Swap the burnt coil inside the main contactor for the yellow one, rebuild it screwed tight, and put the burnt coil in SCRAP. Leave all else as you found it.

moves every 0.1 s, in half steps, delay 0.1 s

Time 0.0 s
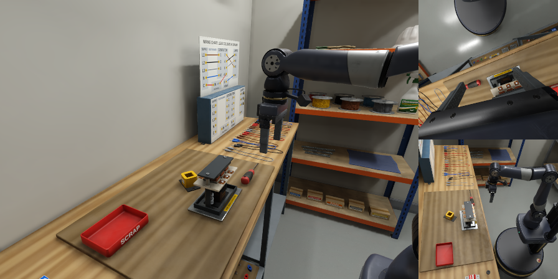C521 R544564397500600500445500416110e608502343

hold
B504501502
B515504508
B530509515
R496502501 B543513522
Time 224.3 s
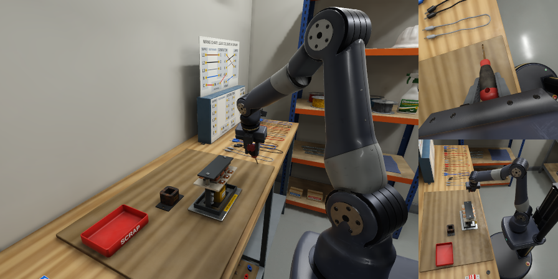C521 R539599446511597523590500456032e563493373

R480586460464500518500
R486572473478502510500
R493552483489502506500
R497530491
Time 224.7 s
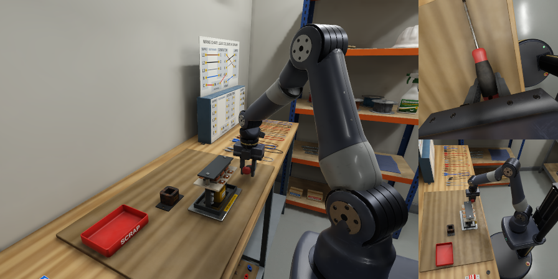C521 R535617439501600501589499455032e560499384

R499514494
hold
hold
R500500498498500500510
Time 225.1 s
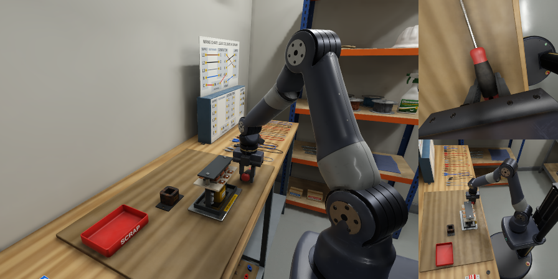C521 R535619438500600501589500455031e559499384

hold
hold
hold
hold
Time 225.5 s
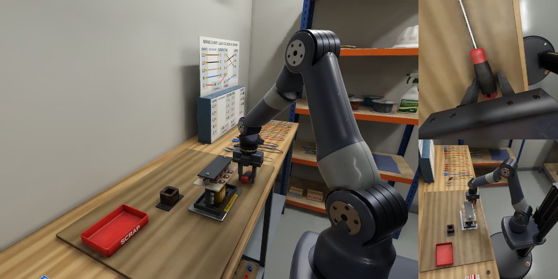C521 R535619438501600500589499455042e559499384

hold
R502472500
R500442500
R500420498
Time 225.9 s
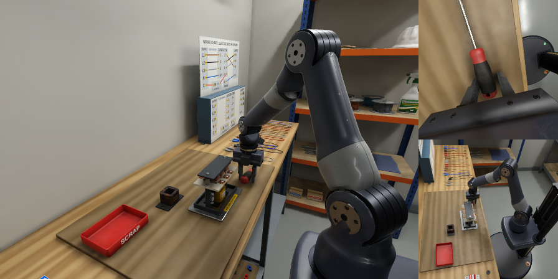C521 R535617438501600500589499455042e560499383

R500410498
R500404500
R496404497
R482414489
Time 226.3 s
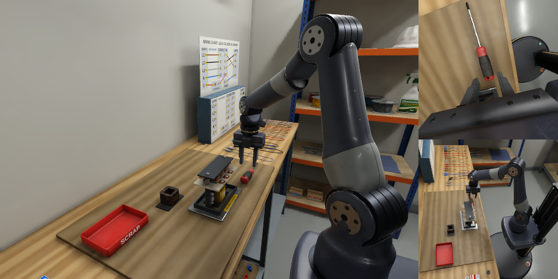C521 R535596438501600500589500455042e565492371

R459424481500500500530
R426448469
R402470457
R387486449
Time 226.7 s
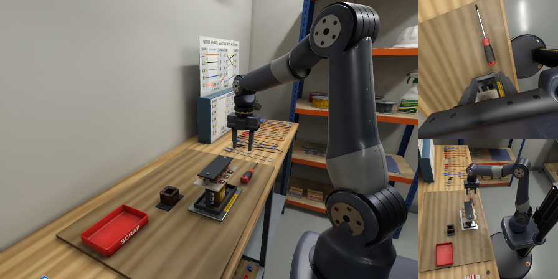C521 R523581432501600501589500455058e562490365

R383492448
R383494448
R381492448
R381492448
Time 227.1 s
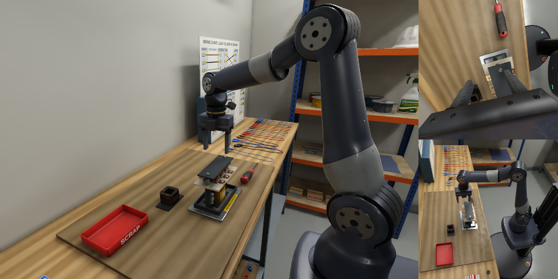C521 R500580422501600501589499455072e555492365

R381494448
R393500452
R400512455500498502500
R426540467
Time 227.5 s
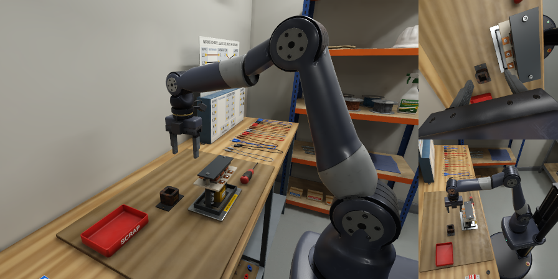C521 R475578410501600501589499455072e542497365

R453566480
R479582492
R496584497
R504568501
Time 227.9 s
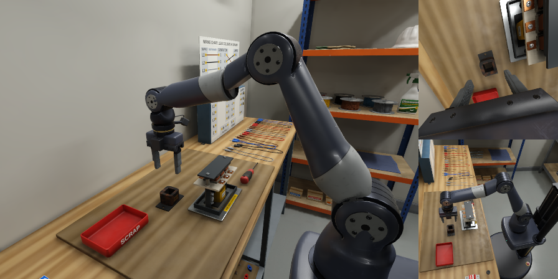C521 R463591405501600501590499456072e532503366

R504544501
R502520500
hold
hold
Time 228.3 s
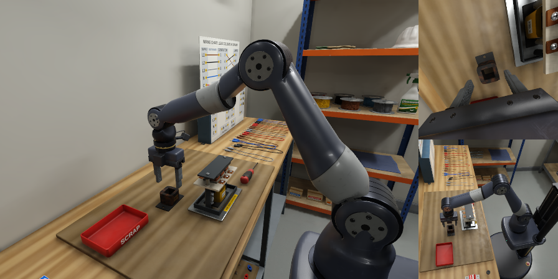C521 R463602405501600500590500456072e529506368

hold
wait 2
R502528500
R502556498
R502560498
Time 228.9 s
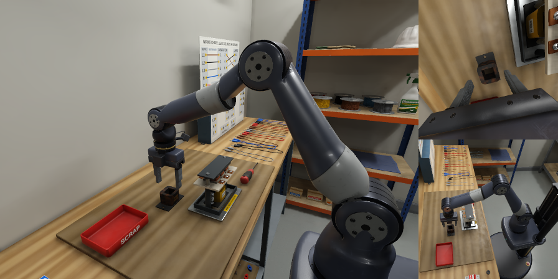C521 R463604405500600501590500456072e528506369

R502544500
R502524500
hold
hold
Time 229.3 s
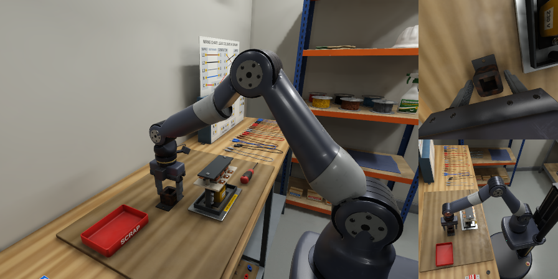C521 R463615405501600500590500456072e525510370

R502498500500500502460
R502498500500500502460
R502498498500500500460
R502500498500500500460
